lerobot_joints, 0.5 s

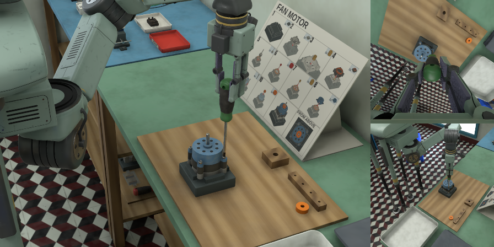R joints -57 114 58 108 56 110 -92, 601 -29 275, 0 0 -100, 49 -87 0, 31. Torso joints 601. Base. Camera 122 -944 864, 32 77 -55, 92 -38 0
{"j1.pos": -57.3, "j2.pos": 113.7, "j3.pos": 58.3, "j4.pos": 107.6, "j5.pos": 55.8, "j6.pos": 109.6, "j7.pos": -92.3, "grip.pos": 26, "t1.pos": 600.9, "forward.pos": 0.0, "left.pos": 0.0, "turn_left.pos": 0.0}

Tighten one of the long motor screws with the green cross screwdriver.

{"j1.pos": -55.4, "j2.pos": 111.3, "j3.pos": 57.3, "j4.pos": 107.9, "j5.pos": 57.4, "j6.pos": 111.4, "j7.pos": -26.1, "grip.pos": 18, "t1.pos": 601.8, "forward.pos": 0.1, "left.pos": 0.0, "turn_left.pos": 0.0}
